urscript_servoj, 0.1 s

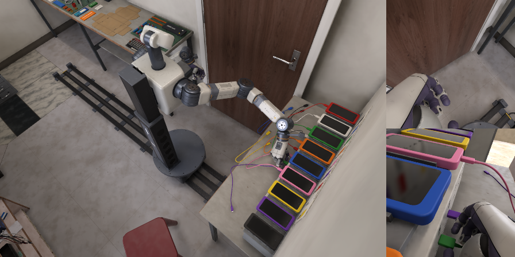R joints 70 17 95 83 -107 -58 97, 228 -768 821, 1 -47 -88, -100 -5 1, 13, tips 17 27 106, 17 67 107, 6 44 74, -10 41 66, -21 39 60. L joints 15 27 -27 126 52 -97 54, 365 64 789, -51 -44 -74, -86 21 46, 14, tips 17 -26 106, 17 -67 108, 7 -43 74, -10 -40 66, -21 -39 60. Torso joints 609. Base. Camera -436 -925 2104, 31 45 -84, 72 -68 -10
servoj([1.2201, 0.2902, 1.6575, 1.4489, -1.8702, -1.0191, 1.6895]) # right
rq_move(220) # right
set_thumb([0.017, 0.027, 0.106]) # right
set_index([0.017, 0.067, 0.107]) # right
set_middle([0.006, 0.044, 0.074]) # right
set_ring([-0.010, 0.041, 0.066]) # right
set_little([-0.021, 0.039, 0.060]) # right
servoj([0.2599, 0.4705, -0.4706, 2.2045, 0.9071, -1.6859, 0.9504]) # left
rq_move(218) # left
set_thumb([0.017, -0.026, 0.106]) # left
set_index([0.017, -0.067, 0.108]) # left
set_middle([0.007, -0.043, 0.074]) # left
set_ring([-0.010, -0.040, 0.066]) # left
set_little([-0.021, -0.039, 0.060]) # left
set_torso([0.609])
set_base([0.000, 0.000, 0.0000])

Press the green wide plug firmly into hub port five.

servoj([1.2161, 0.2921, 1.6557, 1.4398, -1.8751, -1.0243, 1.6999]) # right
rq_move(233) # right
set_thumb([0.018, 0.030, 0.107]) # right
set_index([0.017, 0.064, 0.108]) # right
set_ring([-0.011, 0.040, 0.066]) # right
rq_move(216) # left
set_thumb([0.017, -0.026, 0.107]) # left
set_middle([0.007, -0.043, 0.075]) # left
set_little([-0.021, -0.039, 0.059]) # left
set_base([0.000, 0.000, -0.0002])
